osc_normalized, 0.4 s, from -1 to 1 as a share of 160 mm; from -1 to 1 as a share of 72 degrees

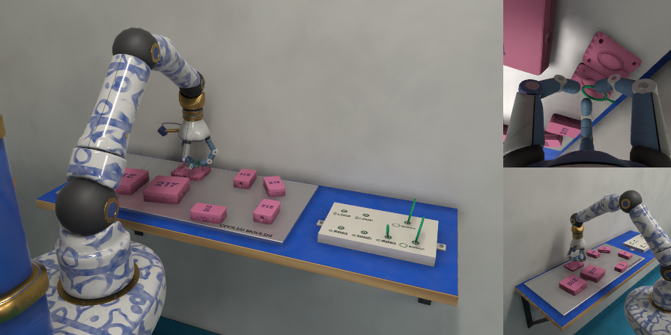R 579 63 38, -1 0 -100, 100 3 -1, 25, tips 0 -20 132, 18 10 132, -19 10 132. Base. Camera -530 -577 584, 85 35 -40, 38 -92 0

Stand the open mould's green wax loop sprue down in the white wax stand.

[-0.005, -0.028, 0.046, -0.003, 0.000, 0.003, 0.68, 0.000, 0.000, 0.000, 0.000, 0.000, 0.000, 0.000, 0.000, 0.000, 0.000, 0.000, 0.000]
